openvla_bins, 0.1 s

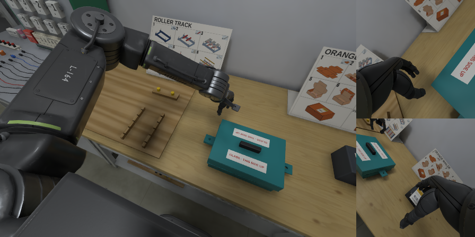R 507 178 295, 0 61 79, 14 -78 61, 81, tips 13 -10 103, 18 89 104, 3 90 105, -11 90 102, -24 88 86. L 175 -36 612, 3 62 79, -64 61 -46, 37, tips 12 -15 105, 20 -65 105, 5 -64 105, -9 -34 55, -18 -33 50. Base. Head 23 52. Camera 586, 0 -61 -79

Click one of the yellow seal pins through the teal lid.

128 128 128 128 128 128 255 128 128 128 128 128 128 128 128 128 128 128 128 128 128 128 116 116 137 128 132 134 118 128 128 128 128 128 128 128 128 128 128 128 128 128 128 128 128 128 128 128 128
